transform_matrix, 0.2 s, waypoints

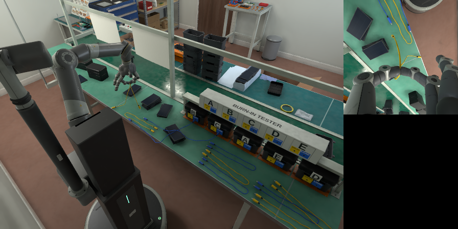R 384 -493 1021, 14 -3 -99, 46 89 4, 0, tips 0 -12 158, 30 98 175, 0 7 161, -30 98 175. Base. Camera -714 204 1868, 52 -53 -68, -73 -68 -3
matrix: -0.877 0.459 0.140 0.384 0.459 0.888 -0.031 -0.493 -0.139 0.037 -0.990 1.021; gripper: 0.000; thumb: 0.000 -0.012 0.158; index: 0.030 0.098 0.175; middle: 0.000 0.007 0.161; ring: -0.030 0.098 0.175
base: 0.000 0.000 0.000

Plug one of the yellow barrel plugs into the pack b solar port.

matrix: -0.875 0.465 0.138 0.385 0.464 0.885 -0.038 -0.492 -0.139 0.031 -0.990 1.020; thumb: 0.000 -0.009 0.156; index: 0.030 0.104 0.172; middle: 0.000 0.002 0.157; ring: -0.030 0.104 0.171
base: -0.001 0.000 0.000
